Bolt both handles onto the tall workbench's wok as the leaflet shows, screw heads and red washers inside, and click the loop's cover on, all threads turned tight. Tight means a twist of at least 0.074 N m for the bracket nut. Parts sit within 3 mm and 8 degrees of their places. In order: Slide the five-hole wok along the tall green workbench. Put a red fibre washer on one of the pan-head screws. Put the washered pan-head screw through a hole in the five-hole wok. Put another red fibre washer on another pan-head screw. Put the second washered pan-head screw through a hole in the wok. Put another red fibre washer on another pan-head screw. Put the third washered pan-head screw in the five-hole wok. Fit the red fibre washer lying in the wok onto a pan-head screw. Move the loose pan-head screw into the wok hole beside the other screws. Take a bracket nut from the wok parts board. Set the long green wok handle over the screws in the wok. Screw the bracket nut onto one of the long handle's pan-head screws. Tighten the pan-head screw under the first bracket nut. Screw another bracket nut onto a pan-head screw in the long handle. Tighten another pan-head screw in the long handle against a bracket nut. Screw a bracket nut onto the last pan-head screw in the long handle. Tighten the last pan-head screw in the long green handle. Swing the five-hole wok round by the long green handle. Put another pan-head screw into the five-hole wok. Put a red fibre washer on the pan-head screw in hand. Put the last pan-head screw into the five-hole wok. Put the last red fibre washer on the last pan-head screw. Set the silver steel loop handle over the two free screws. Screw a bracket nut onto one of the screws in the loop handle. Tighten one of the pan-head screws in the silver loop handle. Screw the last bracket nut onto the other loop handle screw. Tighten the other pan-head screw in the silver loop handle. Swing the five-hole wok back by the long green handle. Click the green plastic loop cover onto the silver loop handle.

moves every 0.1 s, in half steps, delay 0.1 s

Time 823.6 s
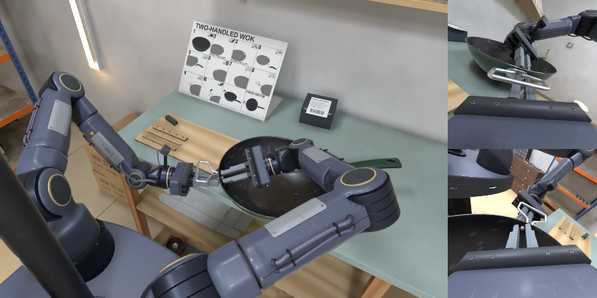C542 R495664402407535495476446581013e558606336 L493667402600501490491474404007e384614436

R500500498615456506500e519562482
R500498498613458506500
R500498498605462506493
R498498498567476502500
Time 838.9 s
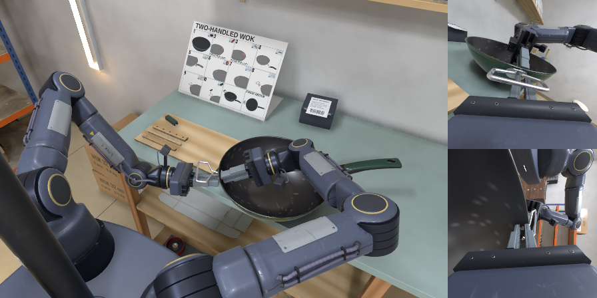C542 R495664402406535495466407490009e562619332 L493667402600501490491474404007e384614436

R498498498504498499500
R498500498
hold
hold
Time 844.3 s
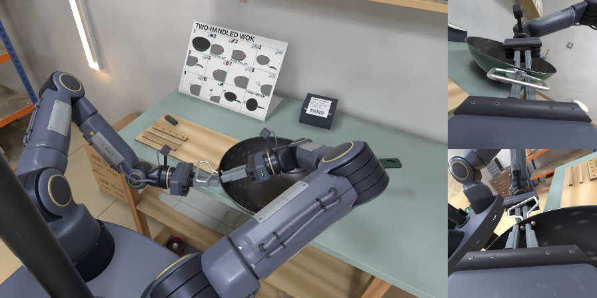C542 R495664402407535495506531595014e551596342 L493667401600501490491474404007e384614436

R500500498615458506500e530546476
R498500498611458506500
R500498498613458504500
R500498498613458504500
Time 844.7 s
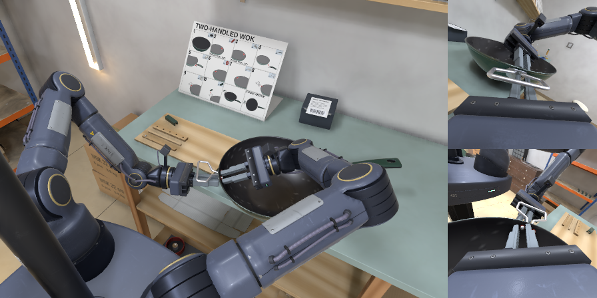C542 R495664402406535495478453586014e557604337 L493667401600501490491474404007e384614436

R500498498613458506500e521556480
R498500498613458506495
R498500498615458506500
R498498498588468502500
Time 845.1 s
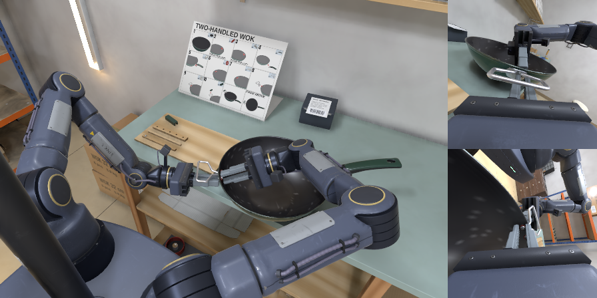C542 R495664402406535495465408518014e561615333 L493667401600501490491474404007e384614436

R500498498547482502500
R500498498
hold
hold
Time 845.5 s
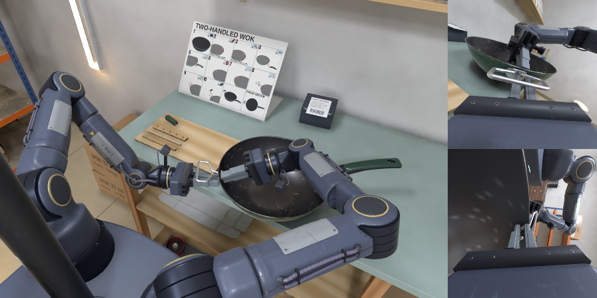C542 R495664402406535495467407485009e562620331 L493667401600501490491474404007e384614436

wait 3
R498500498
R496500499
hold
R495500497
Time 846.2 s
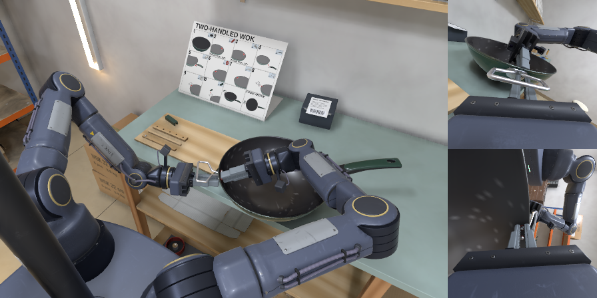C542 R495664402406535495466407486009e562620331 L493667401600501490491474404007e384614436

hold
R495500497502500500497
hold
hold
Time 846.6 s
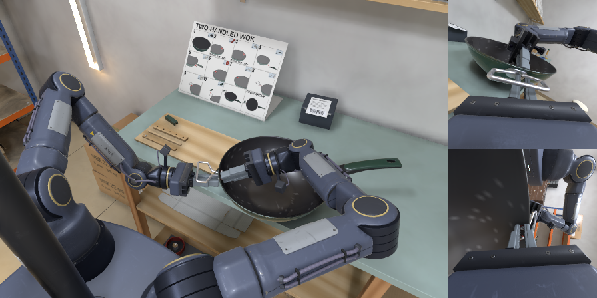C542 R495664402406535495466407485009e562620331 L493667401600501490491474404007e384614436

hold
R496500499492502499500
R496500499455516498500e496488509
R496500499414530495500
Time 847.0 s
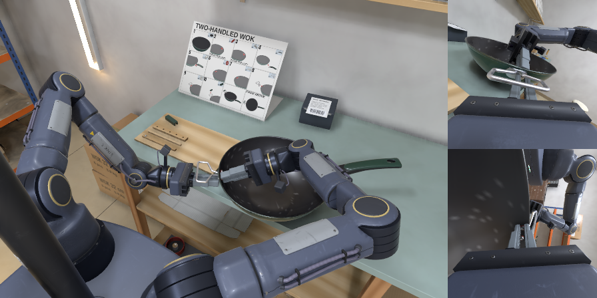C542 R495664402406535495466407487008e562620331 L493667401600501490491474404007e384614436

R495500497393540495500
R496500499387542494500
R496500499387542496500
R496500499383542495500
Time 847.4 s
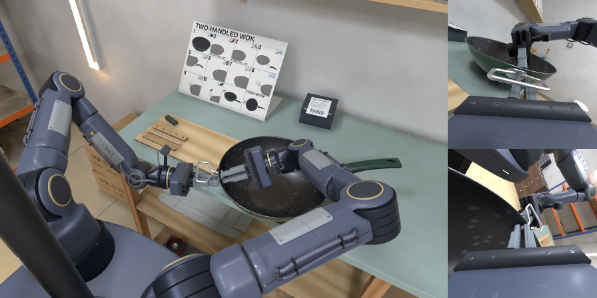C542 R495664402406535495468422555008e560611334 L493667401600501490491474404007e384614436

R496500499387542494500
R496500499385542494500e476460523
R496500499387542494500
R496500499387542494500
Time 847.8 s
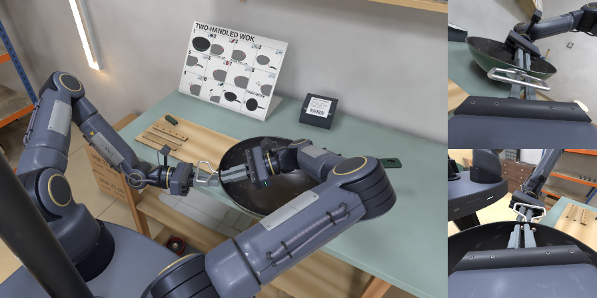C542 R495664402406535495491490599008e555601339 L493667402600501490491474404007e384614436

R496498499385544494500
R496498499385544494500
R496498499387542494500
R496500499385542494500e472478523
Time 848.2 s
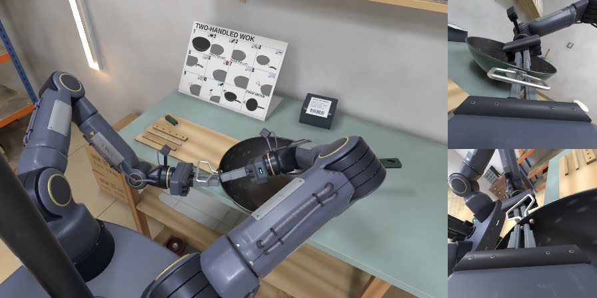C542 R495664402406535495520563575008e549594344 L493667402600501491491474404007e384614436

R496500499385544494500
R496500499391542495500
R496500499432526496500
R498500500471510499500
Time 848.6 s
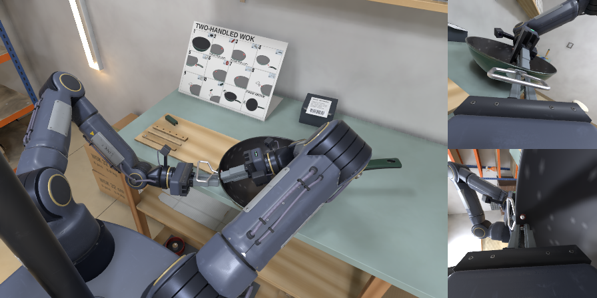C542 R494664402406535495535594500008e543589348 L493667402600501491491474404007e384614436

hold
hold
R498500498502500498505
hold
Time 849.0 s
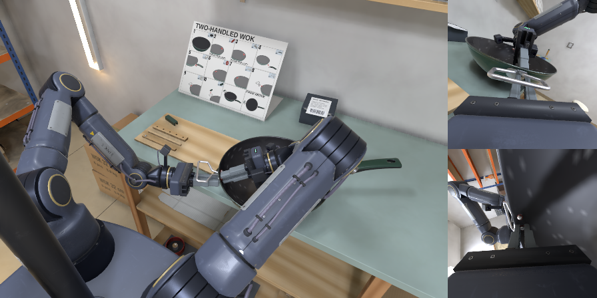C542 R494664402406534494535593486008e542589350 L493667402600501491491474404007e384614436

hold
hold
hold
hold
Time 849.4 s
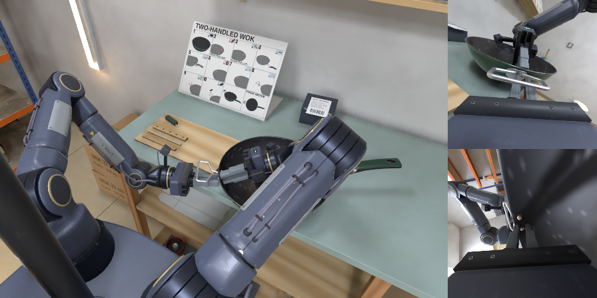C542 R494664402407535495536592487013e542588349 L493667401600501490491474404007e384614436

R500498498508498501500
R500498498545484502500
R502498498586468505500
R504498499607458505500
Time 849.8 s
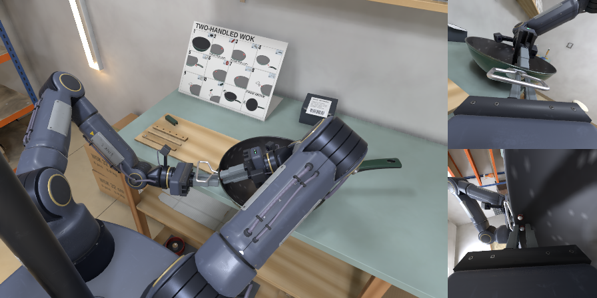C542 R494664402407535495535594500013e543589349 L493667401600501490491474404007e384614436

R502498500611458505500
R500498498614458504500
R499498496615458506500e534534474
R500498498615458506500
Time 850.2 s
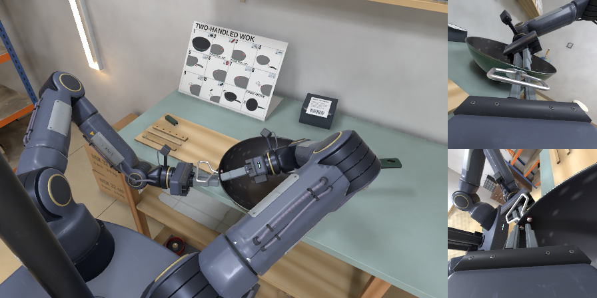C542 R495664402407535495520565573013e548593344 L493667402600501490491474404007e384614436

R500500498613458504500
R498500498614456504500
R498498498613456504500e527546479
R500498498611458506500
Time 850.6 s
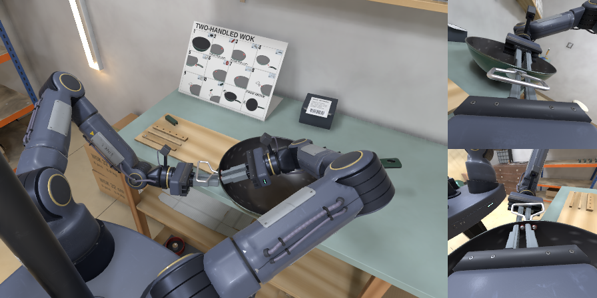C542 R495664402407535495491491599013e554600339 L493667401600501490491474404007e384614436

R502498498611458506500
R500500498613458506500
R498500498613458504496
R498500498613458504500e517556481
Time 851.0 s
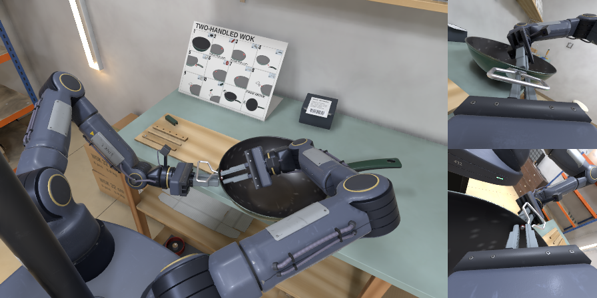C542 R495664402406535495469424557013e560610335 L493667401600501490491474404007e384614436

R500498498604462504500
R500498498568474504500
R498498498527490501500
hold
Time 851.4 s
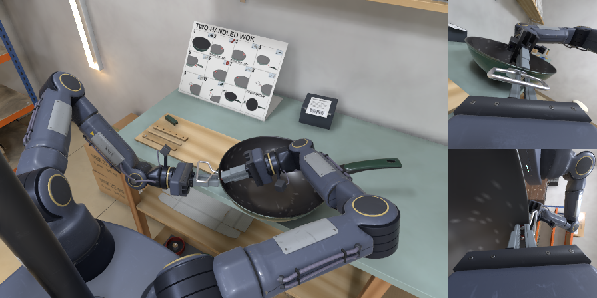C542 R495664402406535495466407487009e562620331 L493667401600501490491474404007e384614436

hold
hold
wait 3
R496500499
hold
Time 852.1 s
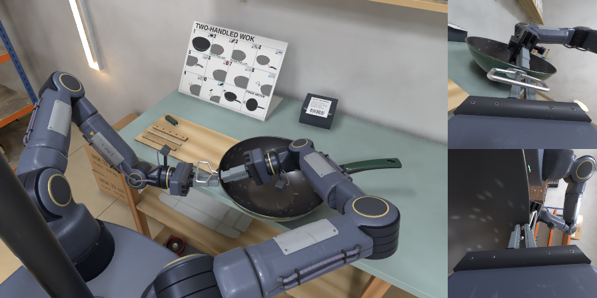C542 R495664402406535495466407485008e562620331 L493667401600501490491474404007e384614436

R493500497
hold
R493500497500500500497
hold
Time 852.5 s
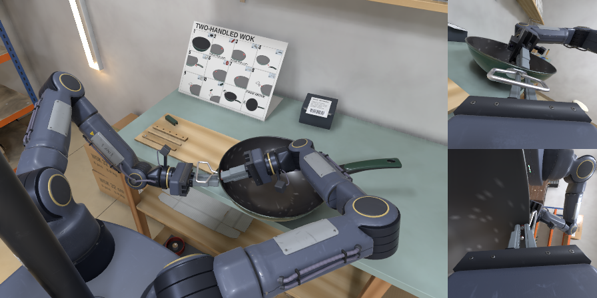C542 R495664402406535495466407485008e562620331 L493667401600501490491474404007e384614436

hold
hold
R491502497492502499500
R491502497455516498500
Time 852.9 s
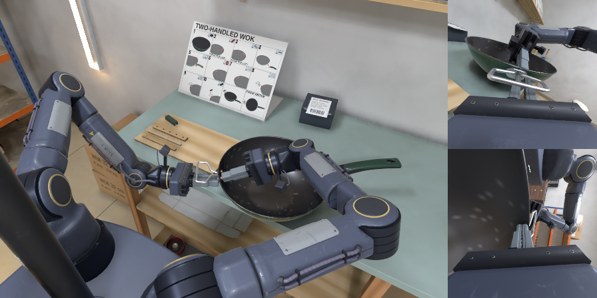C542 R495664402406535495466407485001e562620331 L492667401600501490491474404007e384614436

R491500497414530497500
R491500497394538497500
R492500499389542495500e482454524
R492500499385542494500e481456520
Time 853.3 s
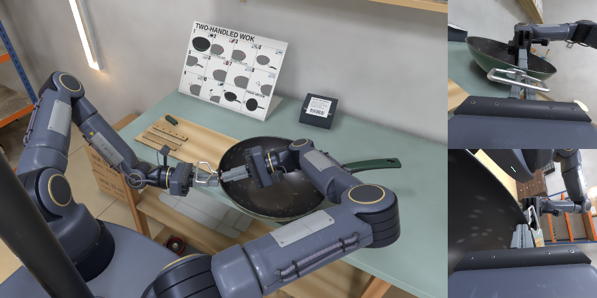C542 R495664402406535495466413536001e560613334 L492667401600501490491474404007e384614436

R491500497383542495500
R491500497387542496500
R491500497387542496500
R491500497385542494500
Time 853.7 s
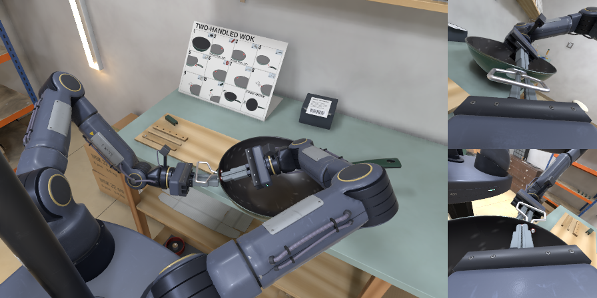C542 R495664402406535495484470594001e556604338 L492667401600501490491474404007e384614436

R493500497383542495500
R491500497385544494500
R491500497385544494500e472472523
R492498499386544496500
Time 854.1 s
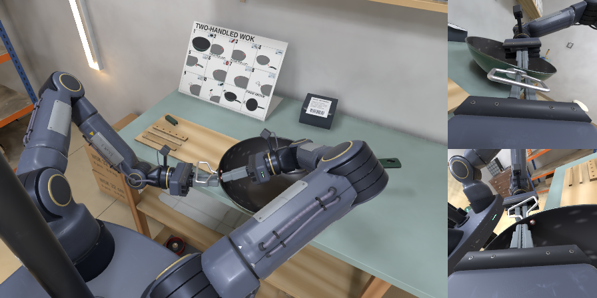C542 R495664402407535495513547587001e550595343 L492667401600501490491474404007e384614436

R494500499386542496500
R494500499386542496500
R493500497393540495500
R493498497430526496500
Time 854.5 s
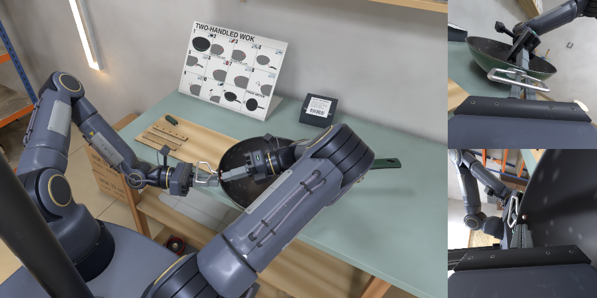C542 R495664402406535495533592520001e544590348 L492667402600501490491474404007e384614436

R493498497471510499500
R494500499
hold
hold
